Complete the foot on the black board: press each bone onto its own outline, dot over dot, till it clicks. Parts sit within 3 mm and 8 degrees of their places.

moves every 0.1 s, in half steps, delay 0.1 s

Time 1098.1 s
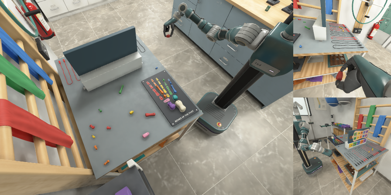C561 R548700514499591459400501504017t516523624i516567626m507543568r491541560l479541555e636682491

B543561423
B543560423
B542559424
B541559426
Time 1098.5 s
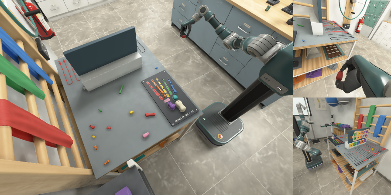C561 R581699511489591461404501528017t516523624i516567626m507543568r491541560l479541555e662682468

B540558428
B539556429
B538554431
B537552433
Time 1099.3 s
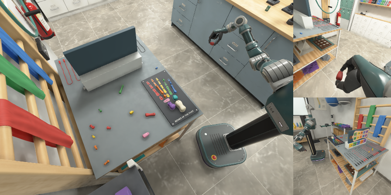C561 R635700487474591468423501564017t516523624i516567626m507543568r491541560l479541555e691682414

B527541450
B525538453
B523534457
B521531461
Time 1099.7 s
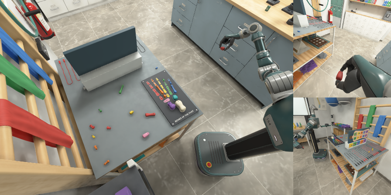C561 R652700472470591473434501575017t516523624i516567626m507543568r491541560l479541555e696682392

B518528465
B516525470
B513521474
B511517479
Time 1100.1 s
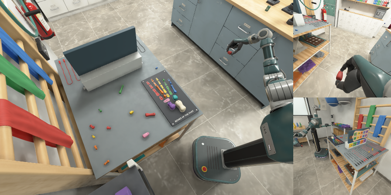C561 R663700460467591476443501582017t516523624i516567626m507543568r491541560l479541555e698682374

B508513483
B506510488
B504506493
hold
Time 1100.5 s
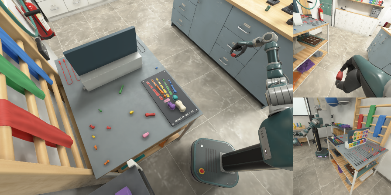C561 R667700455466591478447501585017t516523624i516567626m507543568r491541560l479541555e698682369

hold
hold
hold
hold
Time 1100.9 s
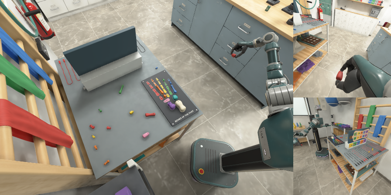C561 R667700455466591478447501585017t516523624i516567626m507543568r491541560l479541555e698682368

R485484490
R469470480
R448464467
R430464457
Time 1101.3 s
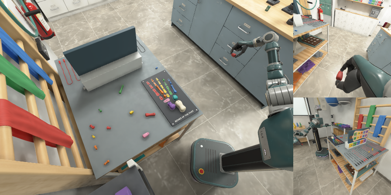C561 R665697453466591478447501585017t516523624i516567626m507543568r491541560l479541555e698683367

R410468449500498500500t502506499i500494498
R399474440t502507499i500493498m500501499e485524490
R392480436t502508499r499501499l500500499e480526491
R390482434499498501500t501509498i501492498m500501498r499501498e482520496
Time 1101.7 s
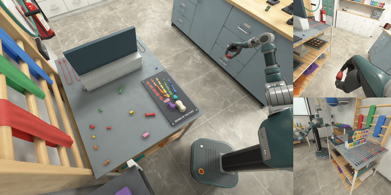C561 R647690442466592478447501585017t517522624i515566625m507544568r491541560l479541555e697687364

R390486434t500510498i501491498m500500497l500500498
R392490436500498500500r500501498l500501498e500494506
R392490436m500500498r500501498e527462516
R392492436m500501498r500501498l500501498e544432530
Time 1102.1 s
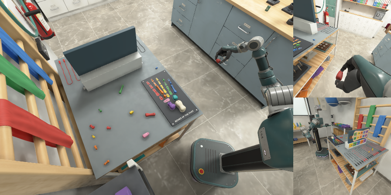C561 R623687427467592478446501584017t517523624i515566625m507544565r490542558l478541553e695689364

R390496434e531424545
R389498433499498501500
R389500433
R389500436e447480563
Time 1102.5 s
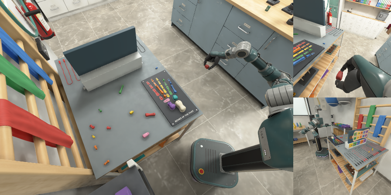C561 R600686413467592477445501584018t517523624i515566625m507545563r490543556l478542551e699676373

R390500434501498501500e436476569
R390500434e434446579
R390504434e427394591
R392506436e410352594
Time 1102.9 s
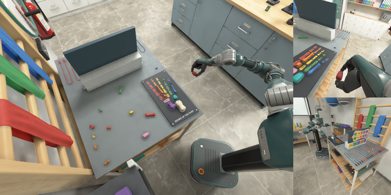C561 R573687397467592477444500583018t517523624i515566625m507545563r490543556l478542551e682661394

R393510434500498500500e382344580
R392514433e358362556
R392516433t499509498r500501499
R393520431e347432510
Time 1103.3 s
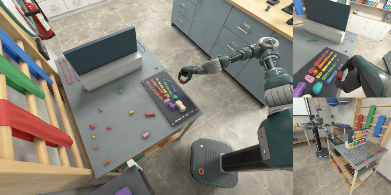C561 R550690383467592477443500582018t517523624i515566625m507545563r490543556l478542551e652630406

R397530433499498501500e356480493
R403540436
R417542447
R437544459
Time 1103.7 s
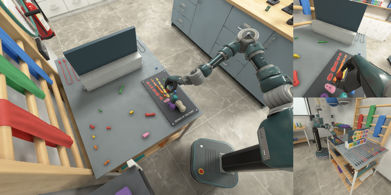C561 R531696371468592476443501582017t516523624i515566626m507545563r490543556l478542551e628627404

R459540473
R477532483
R490518493t500508499
Rt500505500i501494499m500499501r500499501l501499501
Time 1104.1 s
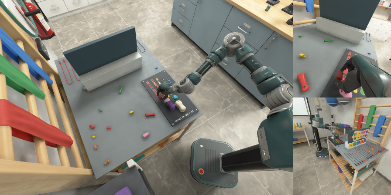C561 R521705364467591476443501582018t516523624i515566626m507545563r490543556l478542551e613629400

Rm500499503r500499503l501499502
Rt500506499i501495499m500499504r500499503l501499503
Rr500499503
hold
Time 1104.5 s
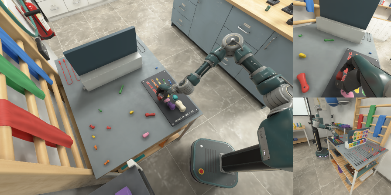C561 R520706364467591476443501582018t516522625i515567626m507544566r490542558l479541553e613629399

R504498499
hold
hold
hold
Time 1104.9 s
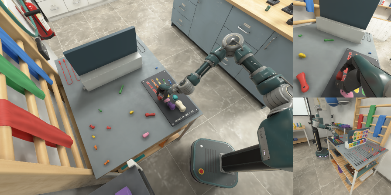C561 R520706365467591476443501582017t516523625i515567626m507544567r490541560l479541554e613629399

R517498514500502500500e517498506
R528500528500506500500e531496512
R522500523
hold
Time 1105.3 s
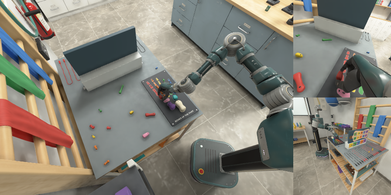C561 R524706369466591477445501584017t516523625i515567626m507544567r490541560l479541554e618629401

hold
R501498496
R503498497
R503504497
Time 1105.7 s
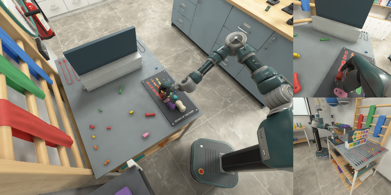C561 R524706369466591477445501584017t516523625i515567626m507544567r490541560l479541554e617629401

R501512496500502500500
R500514497
R500514497
R501510499499500501500
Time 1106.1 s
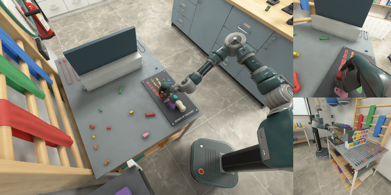C561 R524709369466591477446501584017t516523625i515567626m507544567r490541560l479541554e617630401

R501510499
R501508499500500500500
R500506497
hold
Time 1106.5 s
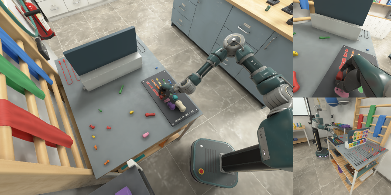C561 R524711369466591477446501584017t516523625i515567626m507544567r490541560l479541554e616631401

R503500497
hold
hold
hold
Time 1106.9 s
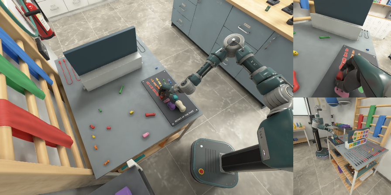C561 R524711369466591477446501584017t516523625i515567626m507544567r490541560l479541554e616631401

hold
hold
R501500496
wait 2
Rt501503499i500495499m500500501l500500501
Rt500501500i500498500
Rt500499500i500501500m500500499l500500499
Rt500499500m500500499l500500499
Rt500498500i500502500
Rt500497500i500502500
Rt500497500i500503500
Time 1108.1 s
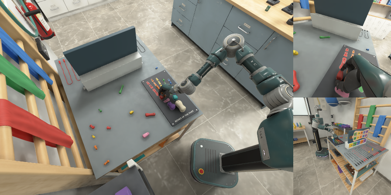C561 R524712368466591477446501584019t516522624i515569626m507544567r490541560l478541554e616631401

Rt500499500i500504500
hold
hold
R501498499i500502500
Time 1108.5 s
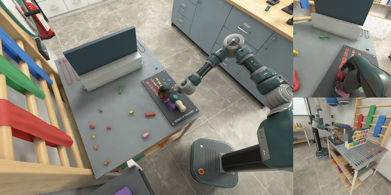C561 R524712368466591477446501584023t516520624i515572626m507544567r490541560l478541554e616631401

R501490499
R501480499
R501472499m500500503r500500502l500500502
R501470496501500499500t499503500i500496500m499500508r500499506l501498506
